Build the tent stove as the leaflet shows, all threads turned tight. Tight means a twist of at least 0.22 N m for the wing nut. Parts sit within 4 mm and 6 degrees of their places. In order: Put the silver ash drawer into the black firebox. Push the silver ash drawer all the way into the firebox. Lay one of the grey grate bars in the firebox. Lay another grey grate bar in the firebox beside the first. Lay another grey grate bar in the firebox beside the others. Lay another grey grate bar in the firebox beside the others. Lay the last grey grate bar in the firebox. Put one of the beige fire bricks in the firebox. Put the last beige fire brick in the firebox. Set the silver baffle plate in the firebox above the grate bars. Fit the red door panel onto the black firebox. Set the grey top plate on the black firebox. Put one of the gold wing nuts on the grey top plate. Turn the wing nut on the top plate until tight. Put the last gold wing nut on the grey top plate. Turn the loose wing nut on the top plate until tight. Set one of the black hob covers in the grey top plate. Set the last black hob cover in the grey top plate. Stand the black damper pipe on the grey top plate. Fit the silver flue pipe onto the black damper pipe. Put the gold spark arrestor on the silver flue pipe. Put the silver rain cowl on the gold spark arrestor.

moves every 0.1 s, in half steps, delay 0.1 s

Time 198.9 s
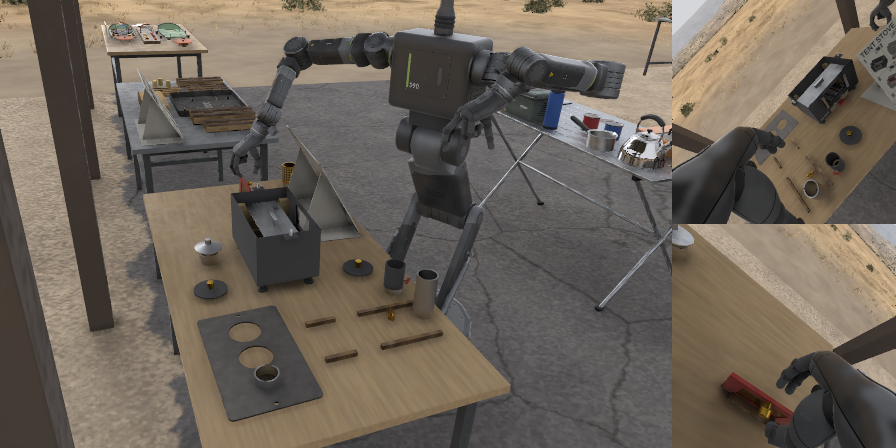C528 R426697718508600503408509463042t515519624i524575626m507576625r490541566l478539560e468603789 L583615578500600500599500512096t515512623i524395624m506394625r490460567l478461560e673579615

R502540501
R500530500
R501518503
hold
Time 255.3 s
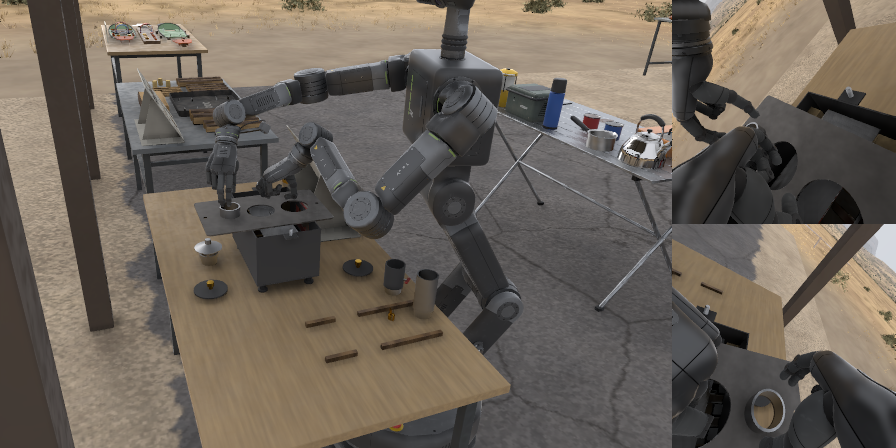C528 R431666601500600500495500400072t515503624i524590625m506590625r490541566l479539560e483606680 L463675614500600500600500501023t517480606i517427607m506456575r490460566l479461559e523650548

R502536501 L503536499
R502532501 L504534500
R504528501 L503528499
R502522501 L503524499
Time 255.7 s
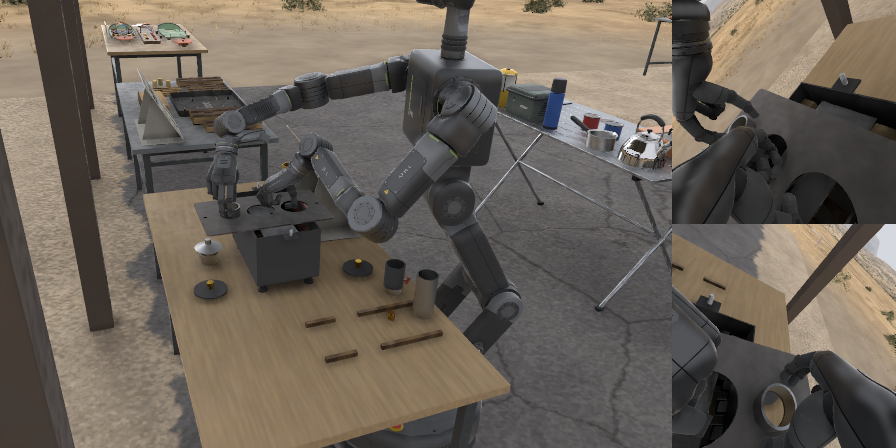C528 R431673601501600500495500400072t515503624i524590625m506590625r490541566l479539560e484610678 L463682614500600500600500500023t517480606i517427607m506456575r490460566l479461559e526653547

R503514499
R503504499 L502506501
L502498501
L502498501
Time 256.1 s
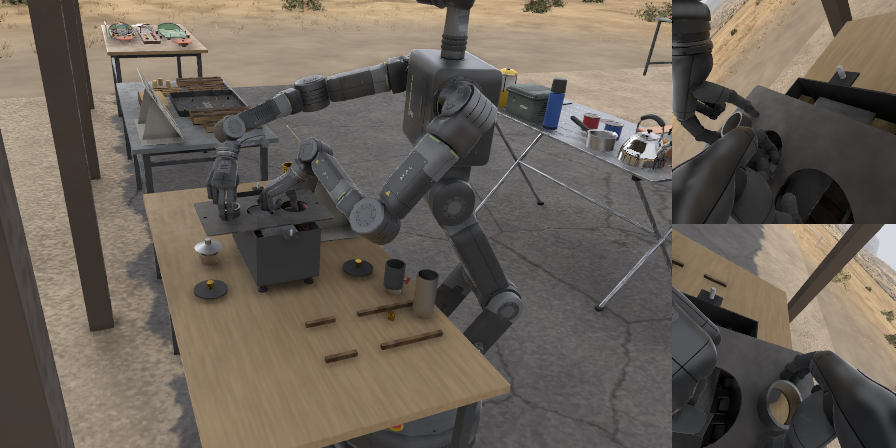C528 R431676601501600500495500400072t515503624i524590625m506590625r490541566l479539560e484612677 L463685614500600500600500500023t517480606i517427607m506456575r490460566l479461559e527654547

hold
Rt500505500i500493500m500495500 Lt500495500i500505500
hold
Rt500505500i500494500m500495500 Li501505500
Rt500505500i500495500m500495500 Lt501498500i501505500
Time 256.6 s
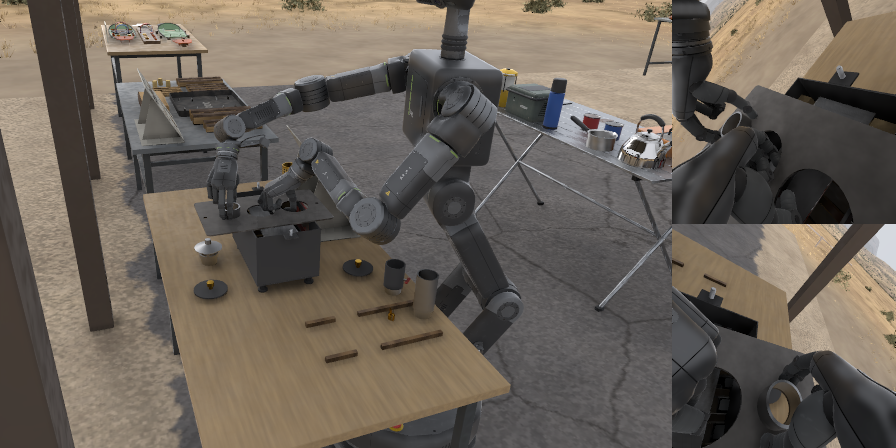C528 R431676601501600500495500400063t515507624i524584625m506586625r490541566l479539560e484612677 L463684614500600500600500500017t517475607i517431607m506456575r490460566l479461559e527654547

Rt500505500i500495500m500495500 Li501505500
Rt500505500i500495500m500495500 Lt500498500i500505500
Rt500504500i500500501m500495500 Lt500497500i499500500
Rt500504500i500501500m501500500 Lt500496500i500499500
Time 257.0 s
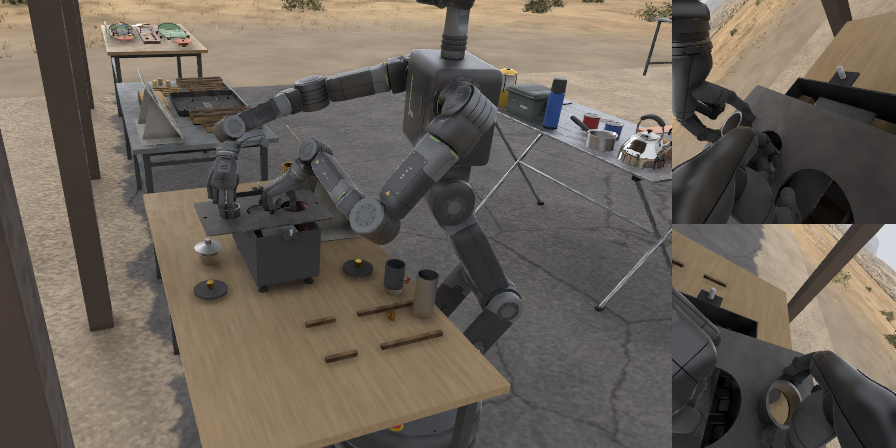C528 R431676601501600500495500400053t515513624i524580625m506580625r490541566l479539560e484612677 L463684614500600500600500500012t517473607i518436608m506456575r490460566l479461559e527654547

Rt500507499i500496499m500496499r500500499l500500499 Lt500496500
Rt501525495i499486498m500487496r500500497l500500498 Lt500496500
Rt503540488i498478496m499478493l501500497
Rt504544485i498476495m499476492r500500497 Lt501497498i501505498m500500499
Rt504545484i498475494m500475492r500500497l501500497 Lt501490494i502513494m500500497r500500497l500500498
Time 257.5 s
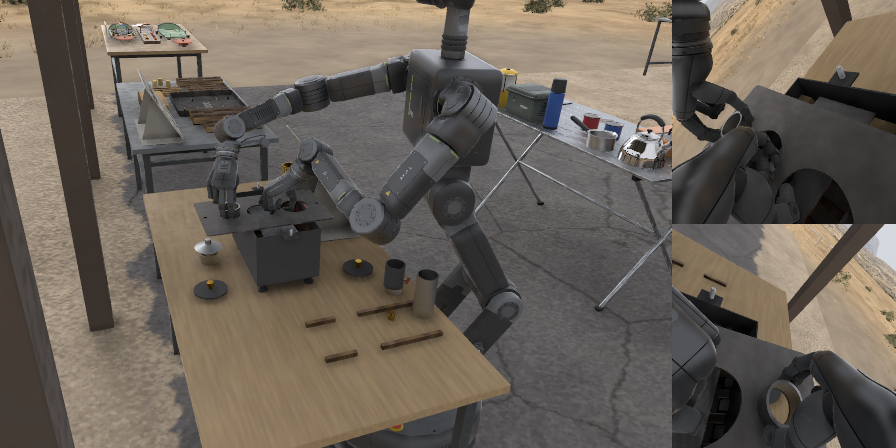C528 R431676601501600500495500400048t516516624i524579625m506579625r490541564l479539557e484612677 L463684614500600500600500500009t517469607i518434608m506456575r490460566l479461559e527654547

Rr500500497 Lt501488493i502514493l501500497
R502494501r500500497l500500498 L502492501t501488494i502513494m500500497r500500497
R502488501r500500497l500500498 L500482500t501488494i502511494m500500497r500500497l501499497
R502482501 L498474499t501486493i502510494m500500497r500500497
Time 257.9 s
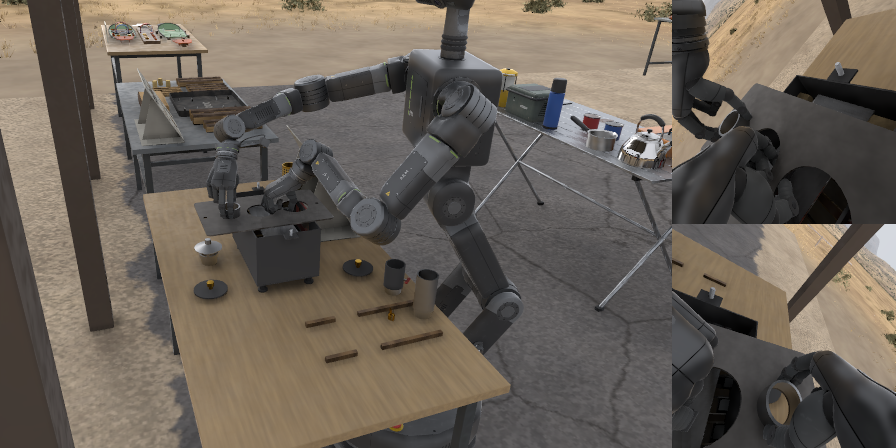C528 R431676601501600500495500400048t516516624i525578625m507579625r490540560l479539555e484611677 L463685614501600500600499500000t519464604i519444605m506456571r490460562l479461556e527654547

R504472500r500501497l500501498 L497464501t501486492i502511493m500500497r500500497l500500498e484486498
R507466498 L497458501t501485491i502511492m500500497r500500497l500500498
R507464498 L500458500t502480487i503516490m500500497l500500498
R507468498r499501499l500501499 L500462500t502480486i503516489m500500497r500499498l500499498
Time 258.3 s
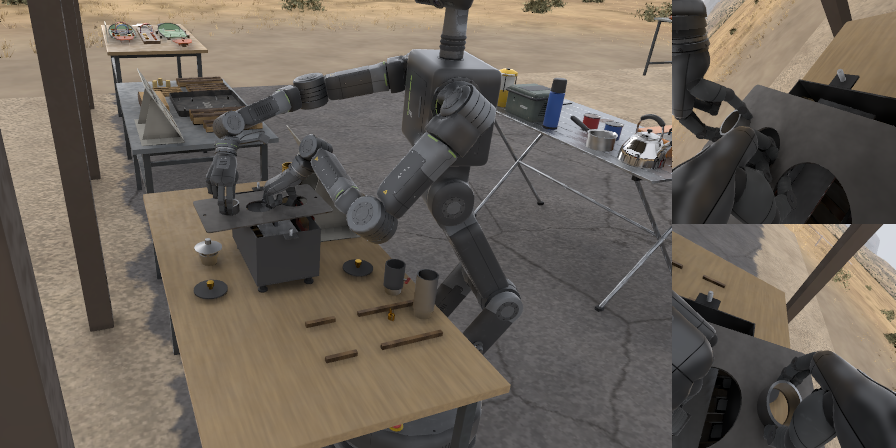C528 R430673602501600500495500400048t515516624i525578625m507579625r491541557l479540552e484610678 L463682614501600500600499500000t519459604i521448604m506456566r490460559l479460553e526653547

R504470500 L496458499t502480486i503517488m500500497
R504476500 L496464499t503478484i504518486m500499498r499499499l500499499
Rt505545483r500501499l500501499 L496472499r499499499l500499499
Li505519485
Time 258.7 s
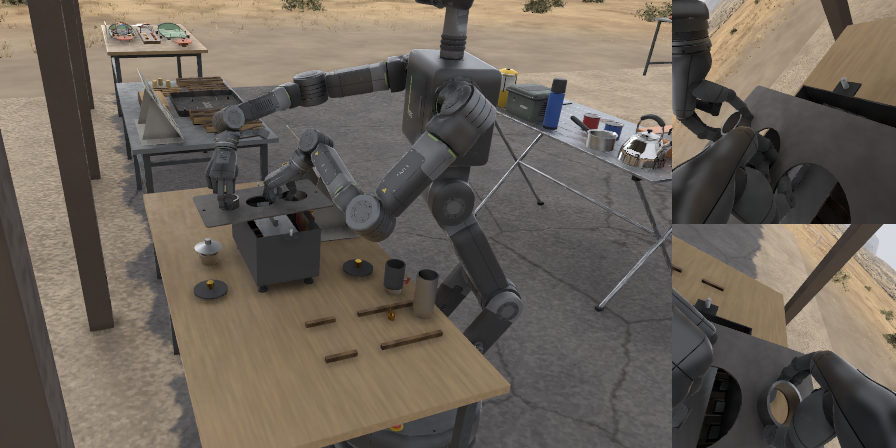C528 R430669602501600500495500400048t515516624i525578625m507579625r490542556l478541551e484608679 L463678614501600499600499500000t519458605i519449606m507455563r490459557l478459552e524652547

Lt503477483r500499499
Li505520485r500498499
R504488500 L498482499i505520484
R504480500 L498472499t503476481
R506470500499500502500 L498462499i505521483
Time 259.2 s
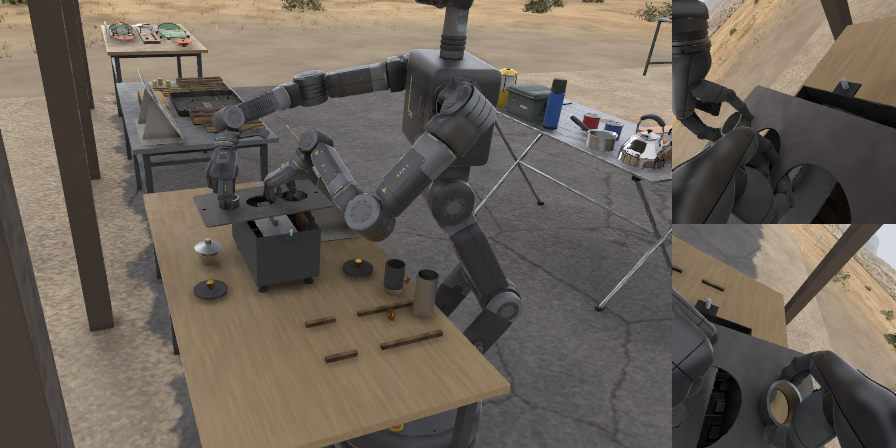C528 R430669602501600500495500400047t516516624i525578625m507579625r490543556l478542551e483608679 L463678614501600499600499500000t519458606i519449607m507455563r490457556l478458551e524651547

R506464502499504502500 L499456497501504503500
R507464505500506500500 L501460496501506503500i505521482
R505468508500510500500 L502462494501510503500
R507472509500514500500e498478521 L504466495502514501500
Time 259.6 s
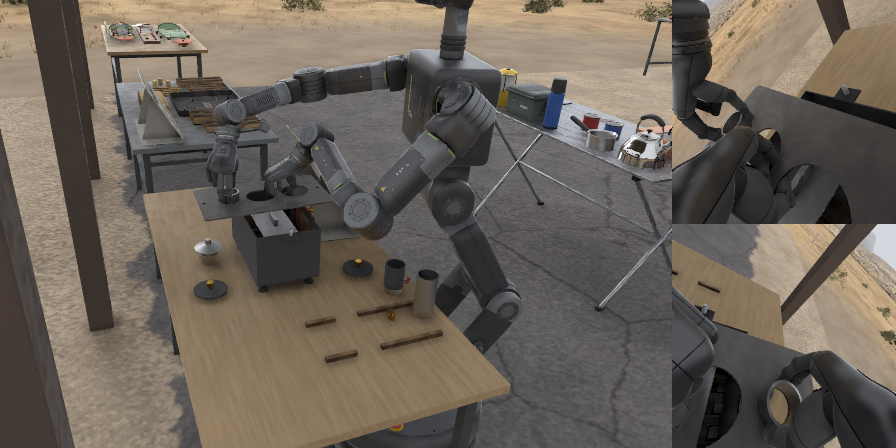C528 R431664602500600500492500400047t516516624i525578625m507579625r490543556l478542551e483606681 L464673614501600499600499497000t519458607i519449608m507455563r490457556l478458551e523650546

R506478513499518502500e500478528 L505472493502518501500
R507484516500520500500 L505478491501522503500
R508488518500522500500 L506482490503522503500
R508490518500522500500 L506482490503524503500
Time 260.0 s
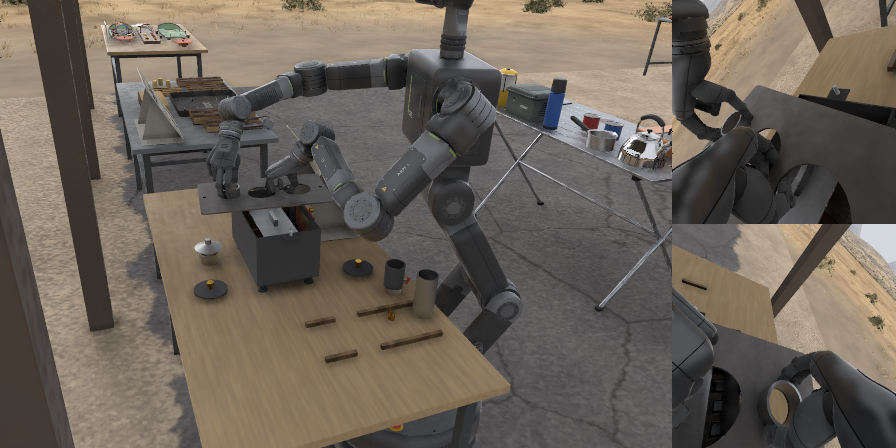C528 R431662605500600501479501402047t516516624i525578625m507579625r490543556l478542551e483602686 L465671612501600499599499484000t519458607i519449608m507455563r490457556l478458551e523649543

R511488517499522502500 L506484490502524501500
R511488517499522502500 L504484491501524503500
R511488517499522502500 L504484491501522503500
R511490517500522500500 L504482491503522503500
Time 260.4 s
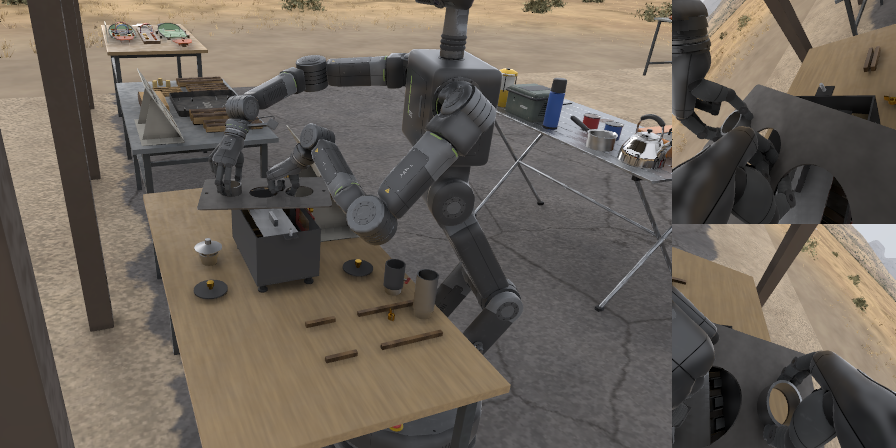C528 R431662609500600501465501406047t516516624i525579625m507579625r490543556l478542551e484600693 L466671611500600500595500469000t519458607i519449608m507455563r490457556l478458551e525648537

R511490517500524500500 L504484491504522501500
R511490515500524500500 L504484491504524501500
R513488516499522502500e504476519 L502484490501524503500e498482471
R513488516499522502500e504476517 L501482492501524503500e497482473
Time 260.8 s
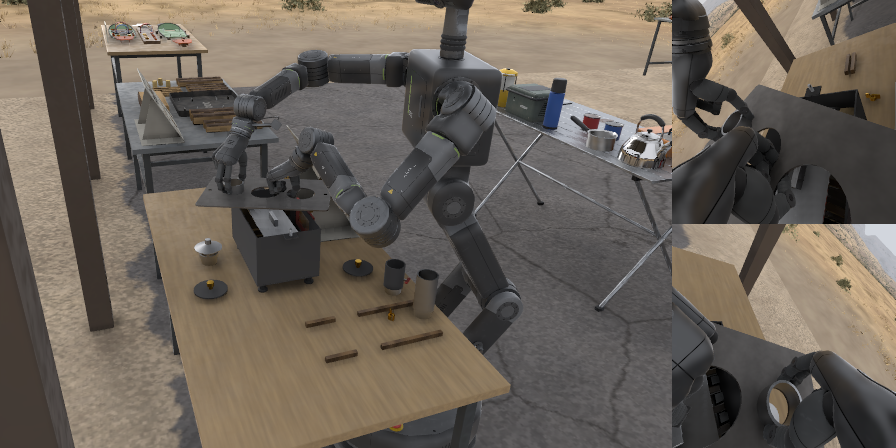C528 R433662613500600501450501413047t516516624i525578625m507579625r490543556l478542551e485597697 L468671609500600501589500455000t519458607i519449608m507455563r490457556l478458551e526647532

R513488516499522502500e504478517 L501484492501522503500e497482475
R513490516500522500500 L500484494504522501500
R513488516500522500500 L499484491503524503500
R513488516499522502500 L498484493503524503500
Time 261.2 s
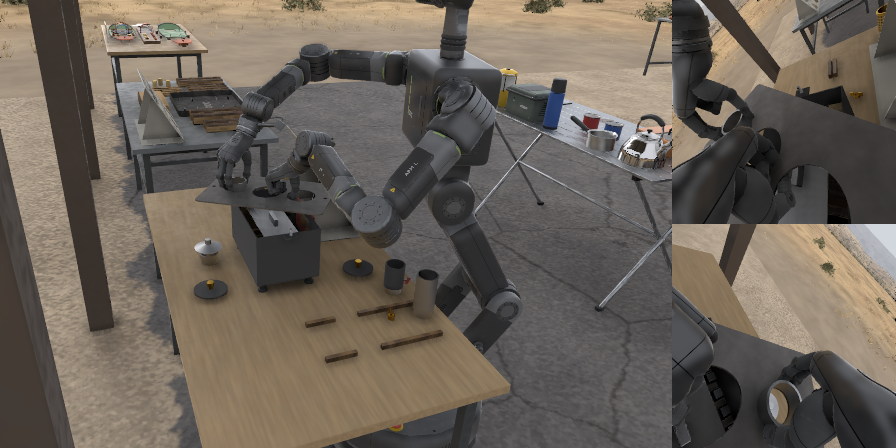C528 R434662616500600501438501422047t516516624i525578625m507579625r490543556l478542551e486593701 L468671607500600501582500442000t519458607i519449608m507455563r490457556l478458551e526644528

R515488517499522502500 L499484491501524503500
R516488515499522502500 L498484493502524501500
R516488515500524500500 L498482493502524501500
R516486515500524500500 L497484492503522503500
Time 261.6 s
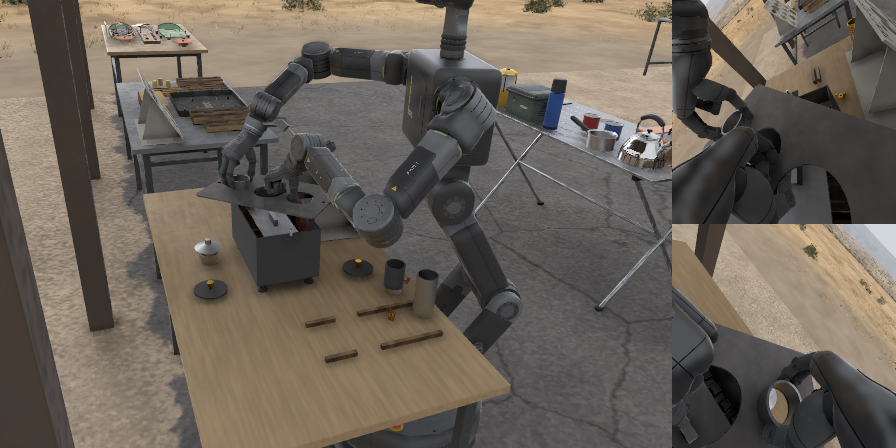C528 R436662620500600502426501432047t516516624i525578625m507579625r490543556l478542551e487592704 L468671606500600501571501430000t519458607i519449608m507455563r490457556l478458551e526642524

R516486515500522500500 L498484495503522503500
R516486513501522503500 L498486495502524501500
R518488514501522503500 L498484495502524501500
R518490514499522502500 L496484494502524501500
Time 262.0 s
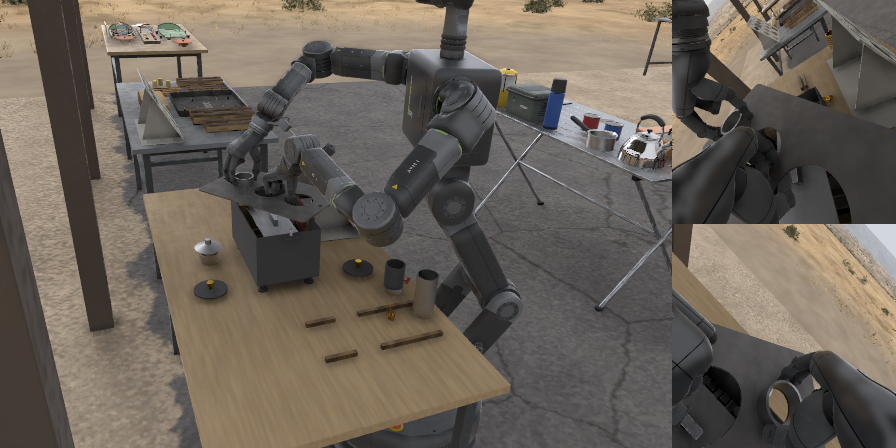C528 R438661623500600502417501445047t516516624i525578625m507579625r490543556l478542551e488592707 L468671604500600502560501420000t519458607i519449608m507455563r490457556l478458551e526640522

R518490514500522500500e502496505 L495484496501522503500
R518490514500522500500e502496505 L495486496501522503500
R518490514500522500500e502496505 L497486497502524501500
R518492514500522500500e502500505 L495486496502524501500
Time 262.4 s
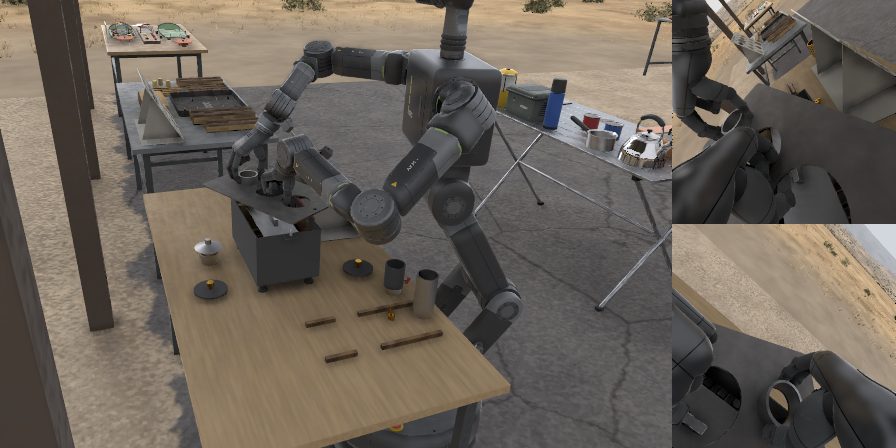C528 R441661626500600502409501458047t516516624i525578625m507579625r490543556l478542551e489592708 L467671603499600502547502412000t519458607i519449608m507455563r490457556l478458551e525638521

R518492514502522501500 L494486498502524501500
R519492512502522501500 L494488498502522501500
R521490512499522502500 L496488499502522501500
R522490511499522502500 L496486499501524503500
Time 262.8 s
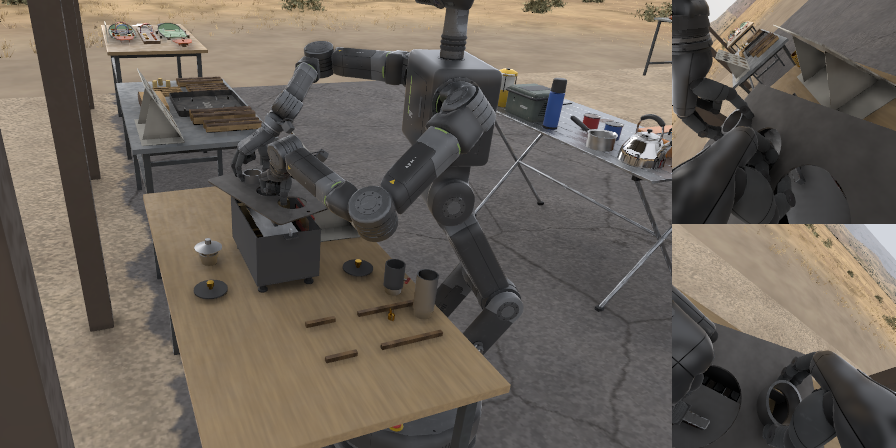C528 R444661629500600503404501473047t517516624i525578625m507579625r490543556l478542551e489592709 L466671602500600502532502405000t519458607i519449608m507455563r490457556l478458551e523636521

R522490511500522500500 L496486499501524503500
R520492510502522501500 L494488500502524501500
R522492511502522501500 L494490500502522501500
R522492511502522501500e497498492 L494490500502522501500
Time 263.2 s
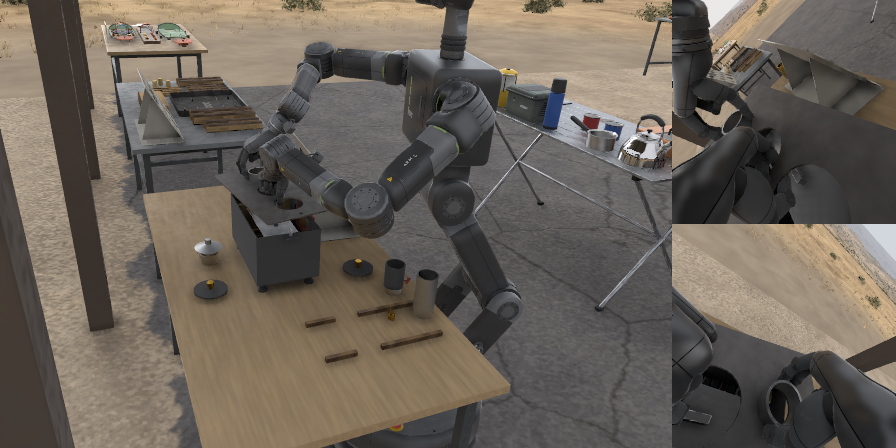C528 R447661632500600503401500488047t517516624i525578625m507579625r490543556l478542551e490593709 L465671602500600503517503402000t519458607i519449608m507455563r490457556l478458551e521635522

R521496508500520500500e497498492 L496492500500522500500
R519500507500518500500e497502492 L496498500500520500500
R515508506500516500500e497508492 L497504501500516500500
R514510503500512500500e497510492 L499508502500512500500
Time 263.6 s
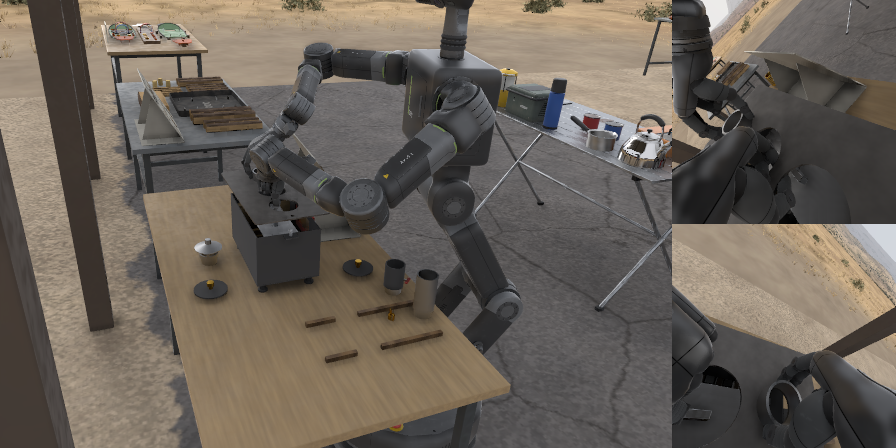C528 R450662634501600503400500502047t517516624i525578625m507579625r490543556l478542551e489593708 L463672602500600504503504400000t519458607i519449608m507455563r490457556l478458551e519634525

R510514502e497512490 L500510500
R509514499502502501500e497512490 L502512501500504500500
R505508498e498504495
L504498501
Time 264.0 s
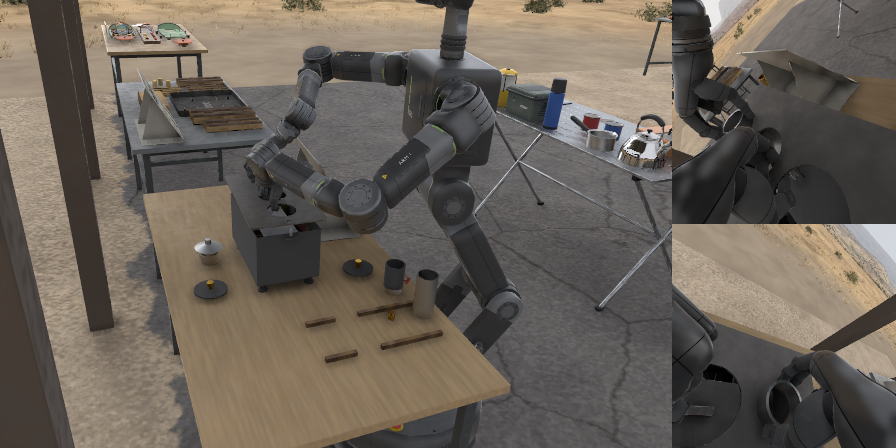C528 R451666635501600504400500507047t517516624i525578625m507579625r490543556l478542551e489596707 L463676602500600504498503400000t519458607i519449608m507455563r490457556l478458551e518635527

hold
hold
hold
R503498497 L504494501500498500500
R501504496498496499500 L504500501500496500500
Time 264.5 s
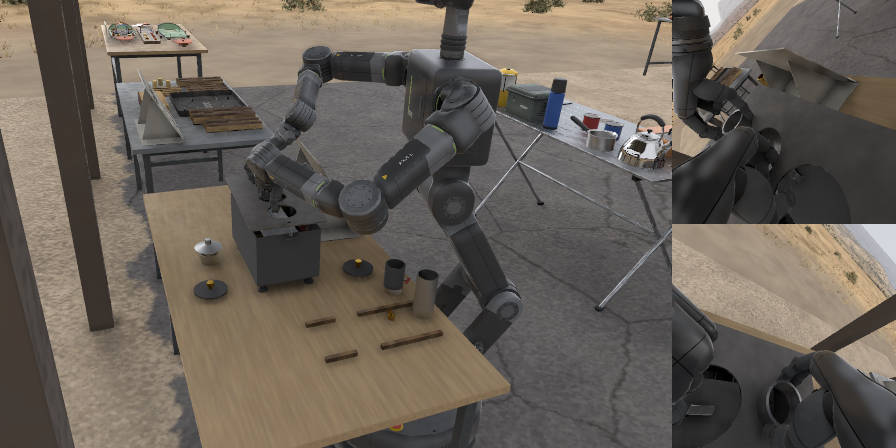C528 R451666635501600504400500507047t517516624i525578625m507579625r490543556l478542551e489596707 L463676602500600504498504400000t519458607i519449608m507455563r490457556l478458551e518635527

R503510499 L506504502
R503508499497496501500 L506504502498496499500
R503504497
hold
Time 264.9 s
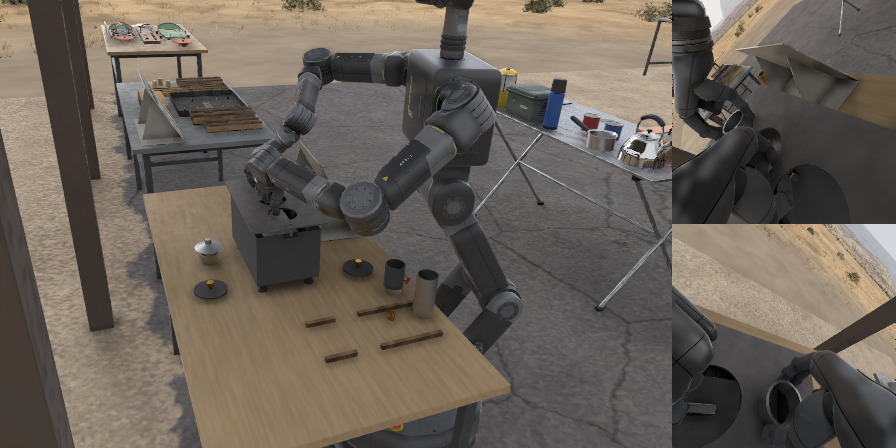C528 R451669635501600502400501505047t517516624i525578625m507579625r490543556l478542551e489597708 L463679602500600503500503400000t519458607i519449608m507455563r490457556l478458551e519636527

hold
hold
R503494497 L502492501
R503496497 L502494501
R505502498503500499500 L502498501503500499500
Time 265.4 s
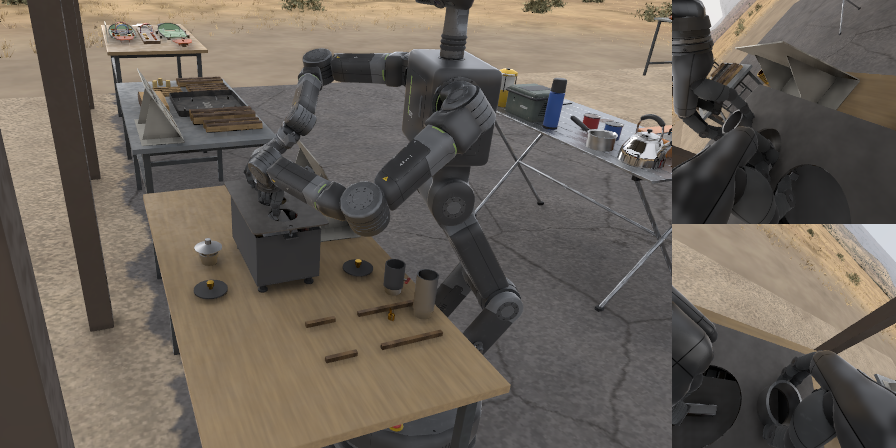C528 R451670635501600502400500505047t516516624i525578625m507579625r490543556l478542551e489598708 L463679602500600503501503400000t519458607i519449608m507455563r490457556l478458551e519636527

R505504498 L502502501
R505506498 L502504501
R503504499 L504502501
R503500499
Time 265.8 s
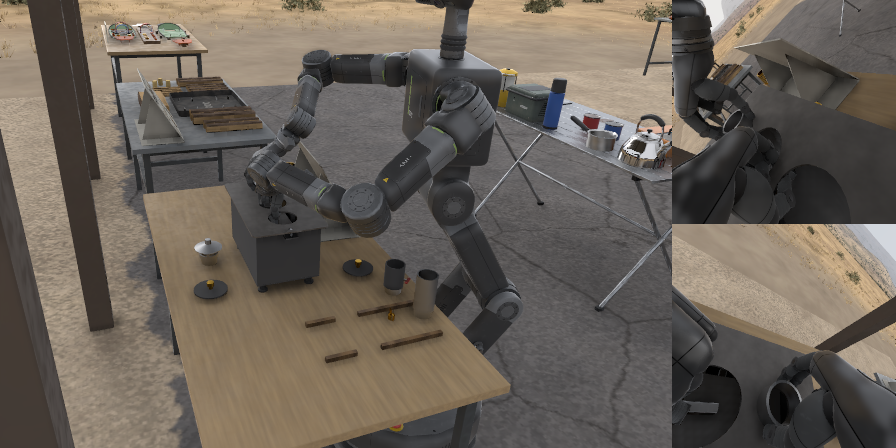C528 R451672635501600503400501506047t516516624i525578625m507579625r490543556l478542551e489599707 L463682602501600504500504400000t519458607i519449608m507455563r490457556l478458551e520637527

hold
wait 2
R503500497 L502496501
R503506497 L502504501
R504512500 L502510501
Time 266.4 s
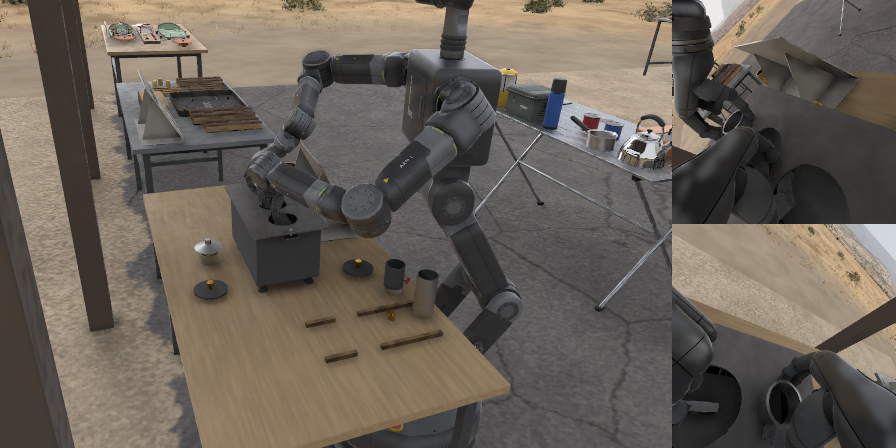C528 R451673635501600503400501505047t516516624i525578625m507579625r490543556l478542551e489600707 L463682602500600504501504400000t519458607i519449608m507455563r490457556l478458551e520638527

R504510500 L502508501
R504506500
hold
L503494499
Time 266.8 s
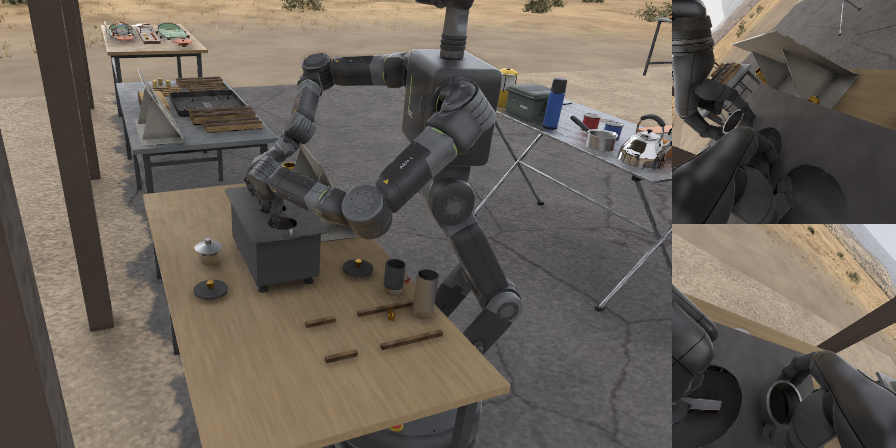C528 R451676635501600503400501505047t516516624i525578625m507579625r490543556l478542551e489601706 L463685602500600504501504400000t519458607i519449608m507455563r490457556l478458551e520639528

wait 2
R503500497t501524495i498487499m499487497 L503500499t503479484i504518485m500500501r500500501
Rt500499500i500499500m500499500 Lt500494494i501503494m500499503r500501502l501502502
Ri500501500m500501500 Lt498513499i498484499m500503507r500501505l500501504
Rt501499500i500501500m501501500 Lt498521500i497478500m500502509r500502505l500501505
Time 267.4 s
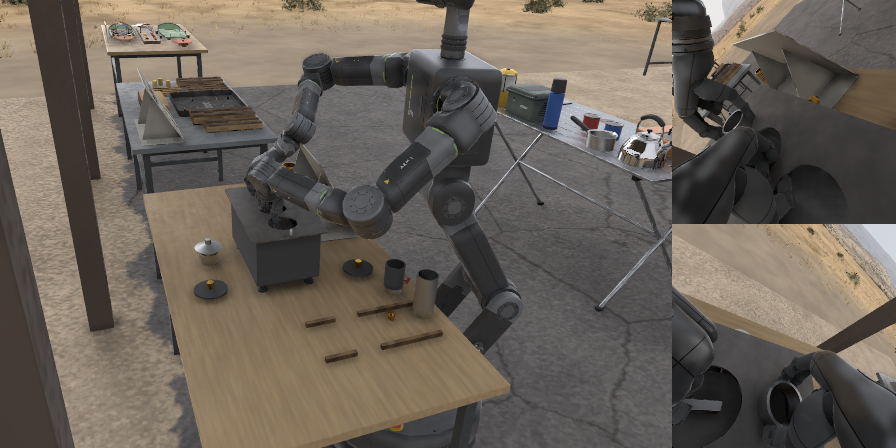C528 R451676634501600503400500505049t516515625i524579625m506579626r490543556l478542551e489602706 L463686602500600504501504400000t519458606i519449607m507455564r490457557l479459552e521639528

Rt501499500i500502500m501502500 Lt498521502i497480502l500501504
R504500501t500498500i500502500m500502500 Lm500499505r500500502l500500502
Rt500492500i500508500m500508500r500500503l500498503 Lt500504500i500497500r500500502l500500502
Rt499489500i500512500m500512500r500499503l500499503 Lr500500502
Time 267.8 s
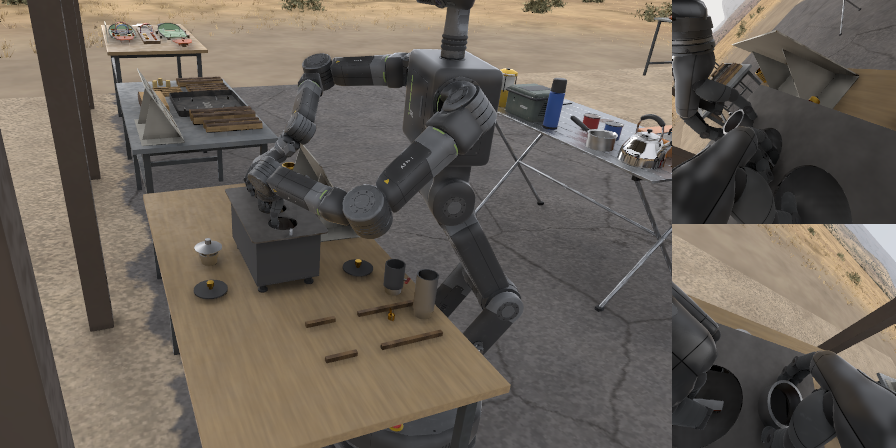C528 R451676634501600503400501505054t517513624i524582625m507582626r490543556l478542551e489602706 L463685602500600504501504400023t516479607i516426608m507457572r490459562l478460557e520639528

Rt499492500i499509500m500509500r500498507l501498505 Li500501500m499500503r500500502
Ri499502500m500503500r500500504l501499504 Lr500500502l501500501
R500492500r500499503l500500503 L504496501
R500482500t499500500i500498500r500500502l500500502 L504486501m500499502r500501501
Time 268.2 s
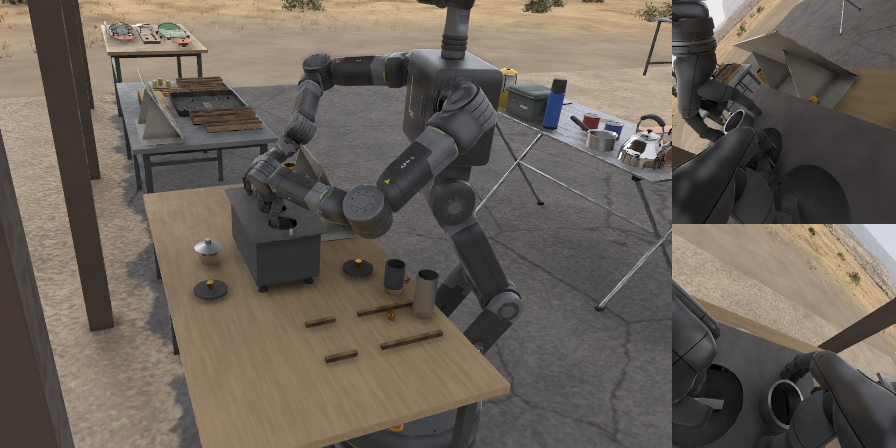C528 R451676634501600503400501505075t516503625i524592625m507593626r490541562l478540556e489602706 L463685602500600504501504400024t517480607i516426608m506457574r490459565l478460558e520639528

R502468501m500499500r500500502l500500502e499478504 L503474499r500501501l500501501
R502458501t500501500m500498500r500500502e499472504 L503460499m500500499
R504454500r500500502e500472506 L503454499
R503452499e501474509 L502452501
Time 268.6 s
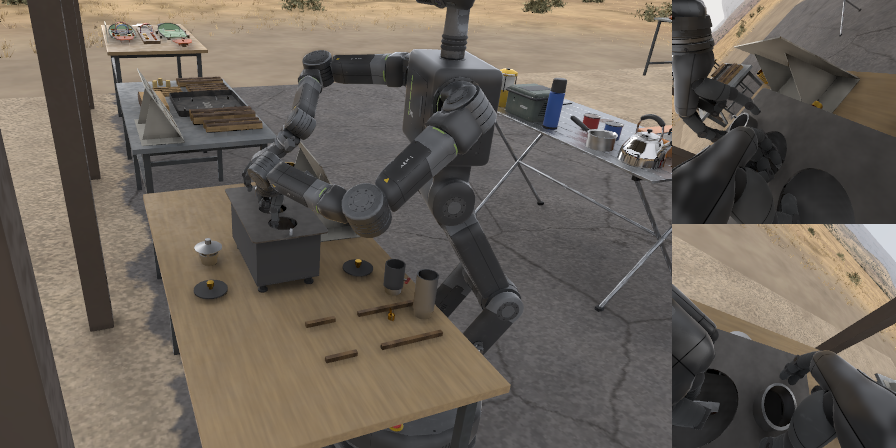C528 R451671635501600503400501505073t515503625i524590625m507592626r490541564l478540558e489599707 L463681602501600504501504400024t517480607i516427608m506456576r490460566l478461560e520637527

R502458501r500499501l501499501 L502456501
R500462500 L502460501e488480493
R503472499 L503472499
R503484499
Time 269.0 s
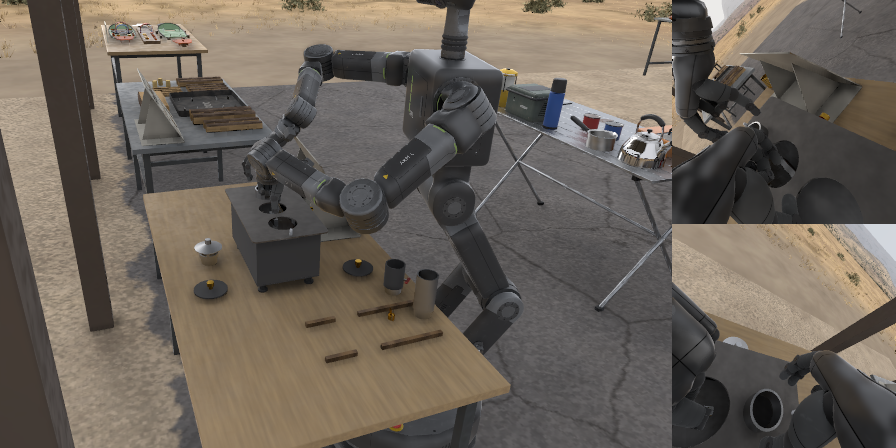C528 R451663635501600503400501505072t515503625i524590625m507591626r490540566l479539559e489594708 L463673602500600504501504400024t517480607i516427608m506457575r490460566l478461560e518634526

L503496499
R502498501
hold
B500500501
B499496505
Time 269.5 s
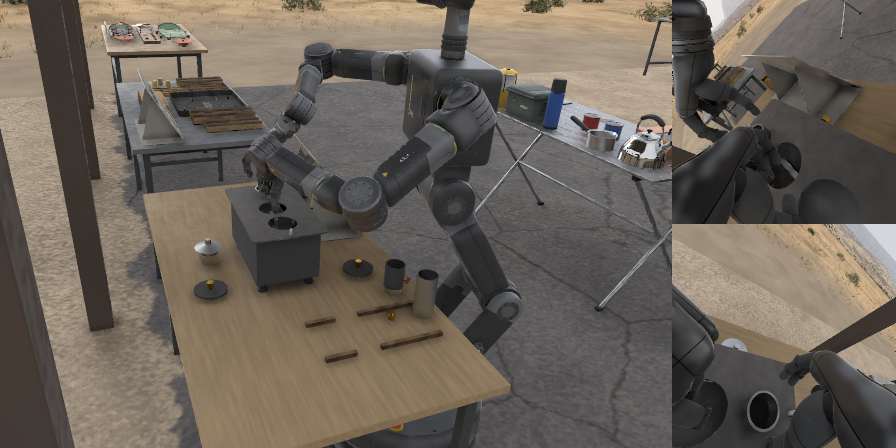C528 R451662634501600503400501505072t515503625i524590625m507591626r490540566l479539560e489593708 L463671602501600504501504400024t517480607i516427608m506457575r490460566l478461560e517633526

B497488514
B494478525
B492470535
B490462543
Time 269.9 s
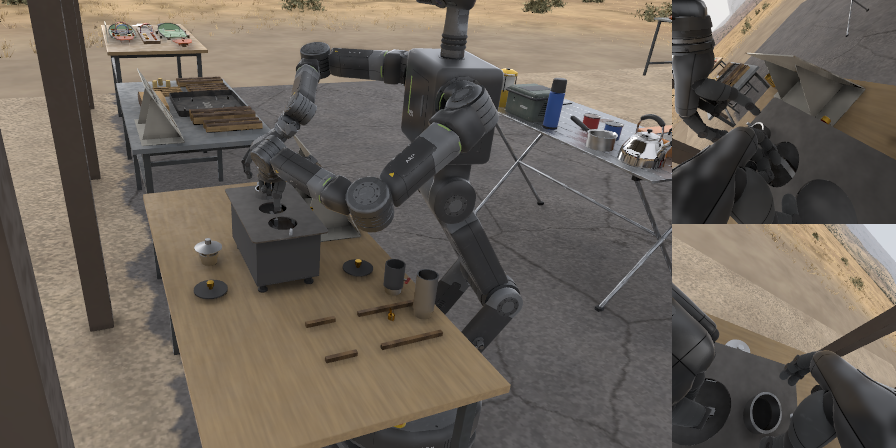C528 R451662633501600504400501500072t515503625i524590625m507591626r490540566l479539560e486593709 L465671601500600504506504400024t517480607i516427608m506457575r490460566l478461560e522633528

B488454552
B487447560
B486442565
B486438569
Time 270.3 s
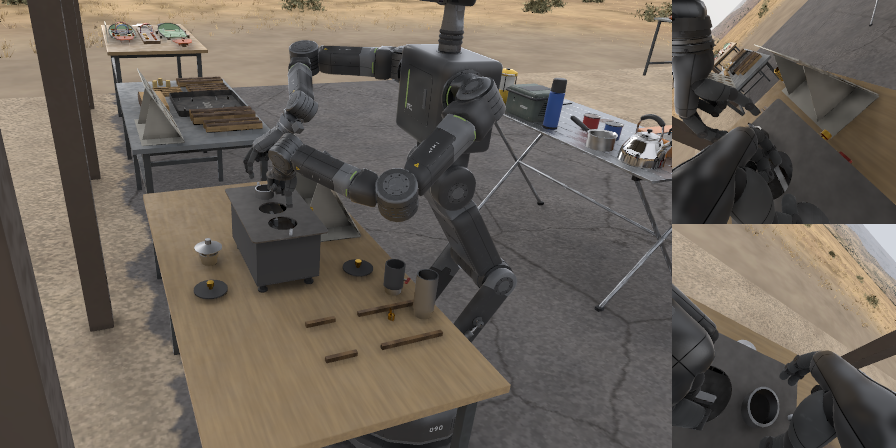C528 R453661636500600504401501485072t515503625i524590625m507591626r490540566l479539560e476593715 L471671606500600504521504402024t517480607i516427608m506457575r490460566l478461560e537633540

B485434574
B486433576
B485432578
B485433576
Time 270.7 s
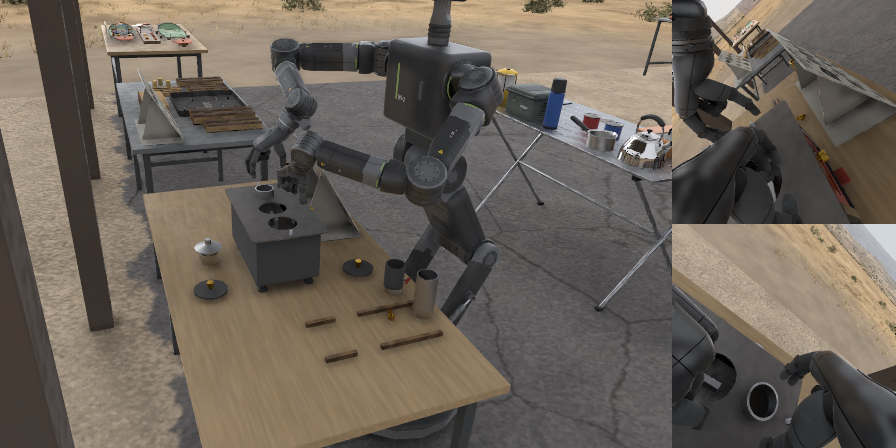C528 R453661638500600504407501464072t515503625i524590625m507591626r490540566l479539560e460593720 L478671613499600504541504409024t517480607i516427608m506457575r490460566l478461560e556633562

B485435574
B486439570
B487443566
B488448559
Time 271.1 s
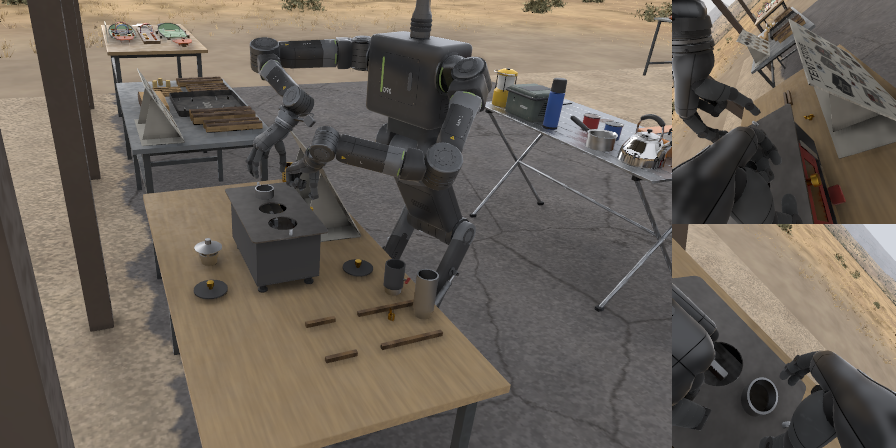C528 R454662640499600503416501446072t515503625i524590625m507591626r490540566l479539560e443593721 L483671620498600503559504419024t517480607i516427608m506457575r490460566l478461560e570633587

B489455551
B491463542
B492471533
B494480523
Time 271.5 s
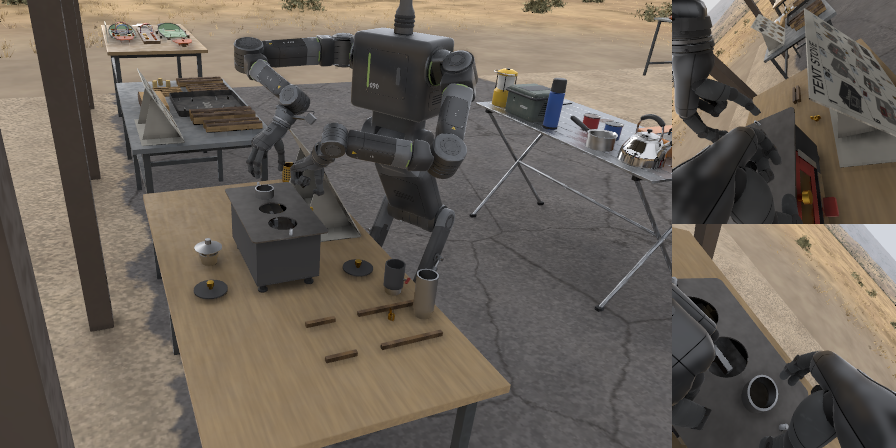C528 R453662641499600503425501434072t515503625i524590625m507591626r490540566l479539560e431593719 L485671626498600503570504428024t517480607i516427608m506457575r490460566l478461560e577633606

B497490512
hold
hold
hold
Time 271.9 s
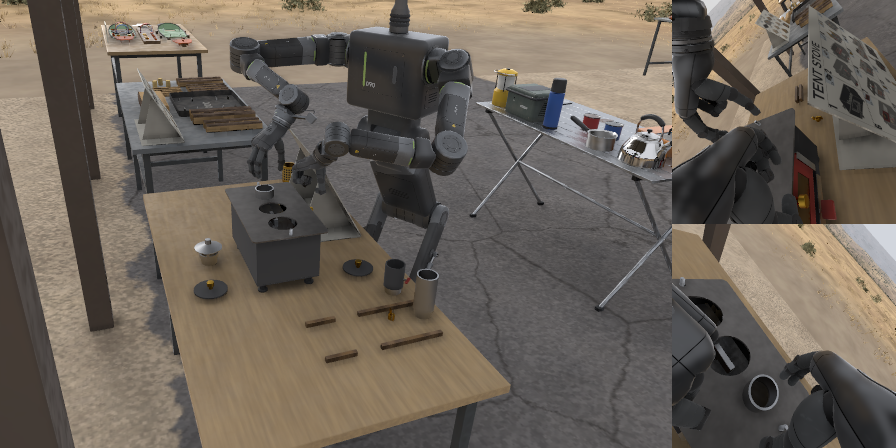C528 R454662641498600503427501432072t515503625i524590625m507591626r490540566l479539560e428593718 L486671627498600503572504431024t517480607i516427608m506457575r490460566l478461560e578633612

hold
L500496506498502499500
hold
hold
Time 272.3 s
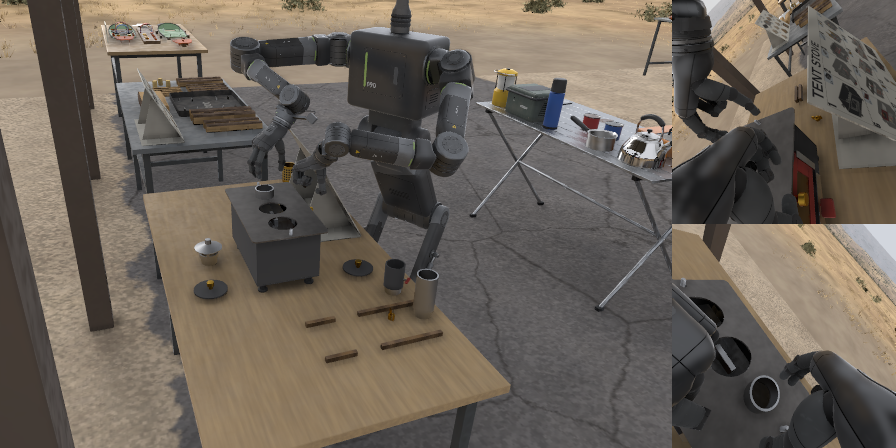C528 R454662641498600503427501432072t515503625i524590625m507591626r490540566l479539560e428593719 L486671627498600503572503430024t517480607i516427608m506457575r490460566l478461560e578633612

hold
hold
Re498514506
Re501546509
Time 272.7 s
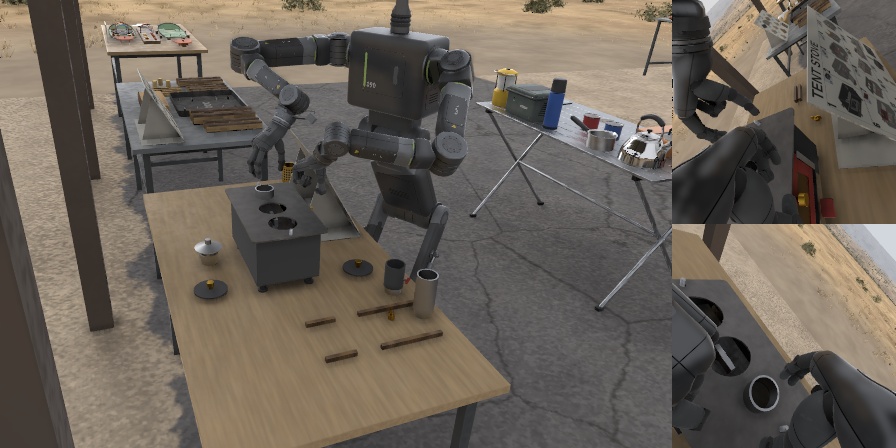C528 R454662641498600503427501432072t515503625i524590625m507591626r490540566l479539560e428593719 L486671626498600503571503430024t517480607i516427608m506457575r490460566l478461560e578633612

Re503572514
R501498503e506580517
Re509576516
Re514578514
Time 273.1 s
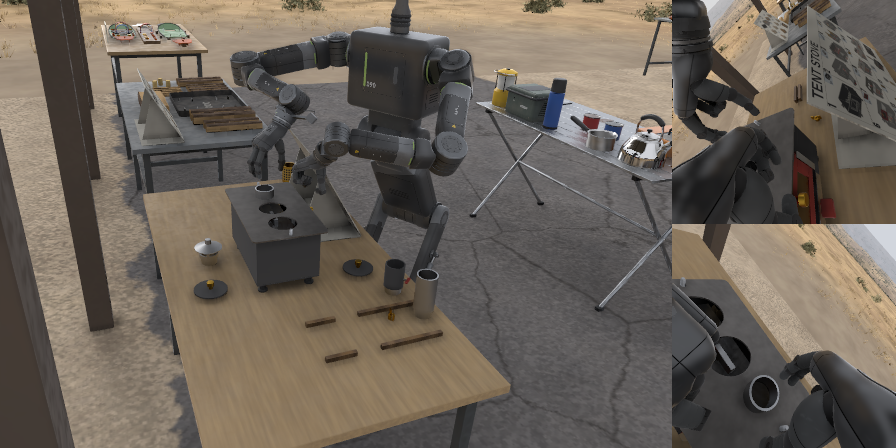C528 R454661641499600503427501432072t515503625i524590625m507591626r490540566l479539560e428604721 L486671627498600503571503430024t517480607i516427608m506457575r490460566l478461560e578633612

Re519580512
Re524578509
Re529574507
Re535574505
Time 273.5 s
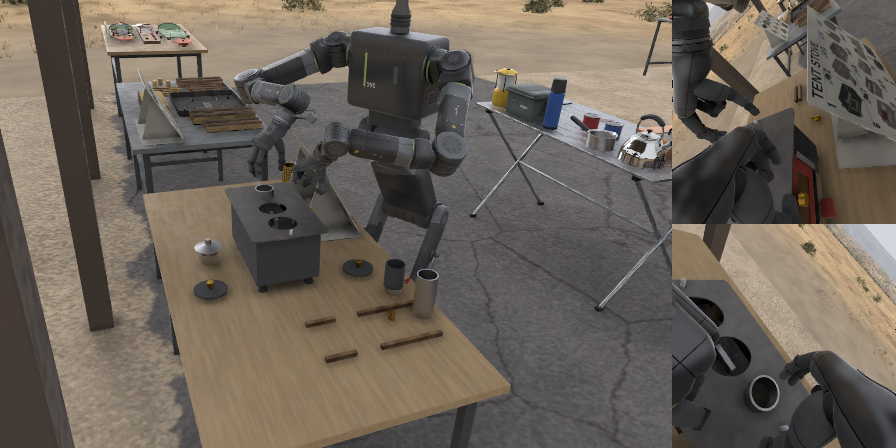C528 R454661641499600503427501432072t515503625i524590625m507591626r490540566l479539560e431619724 L486671627498600503571503430024t517480607i516427608m506457575r490460566l478461560e578633612

Re540574503
Re542572501
Re534552500
hold
